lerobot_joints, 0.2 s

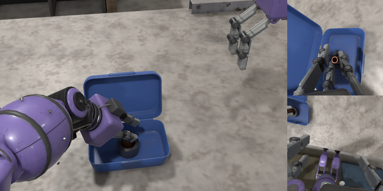R joints 150 55 -82 96 -55 98 -104, 488 18 326, 0 0 -100, 0 -100 0, 128. L joints -42 108 56 108 132 -39 -70, 548 312 76, 37 -52 -77, -92 -34 -22, 18. Torso joints 407. Camera -54 353 723, 75 -10 -65, -14 -99 0
{"right_j1.pos": 149.9, "right_j2.pos": 54.9, "right_j3.pos": -81.9, "right_j4.pos": 96.4, "right_j5.pos": -55.5, "right_j6.pos": 98.4, "right_j7.pos": -103.7, "right_grip.pos": 100, "left_j1.pos": -42.1, "left_j2.pos": 108.4, "left_j3.pos": 56.1, "left_j4.pos": 108.0, "left_j5.pos": 131.8, "left_j6.pos": -38.9, "left_j7.pos": -69.7, "left_grip.pos": 14, "t1.pos": 407.0}

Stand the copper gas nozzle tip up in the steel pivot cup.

{"right_j1.pos": 149.9, "right_j2.pos": 54.9, "right_j3.pos": -81.9, "right_j4.pos": 96.4, "right_j5.pos": -55.5, "right_j6.pos": 98.4, "right_j7.pos": -103.7, "right_grip.pos": 100, "left_j1.pos": -42.1, "left_j2.pos": 108.5, "left_j3.pos": 56.1, "left_j4.pos": 108.0, "left_j5.pos": 131.9, "left_j6.pos": -39.0, "left_j7.pos": -69.7, "left_grip.pos": 35, "t1.pos": 407.0}
